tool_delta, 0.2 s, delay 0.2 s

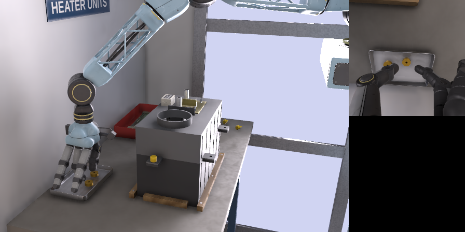R -273 589 1052, -1 100 1, -29 1 -96, 40, tips 0 -33 175, 30 125 157, 0 31 178, -30 125 157. Base. Camera 651, 1 35 94, 100 -2 0

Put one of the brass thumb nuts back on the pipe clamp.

R502501528501500500501t500500500i500499501m500500500 B500500500
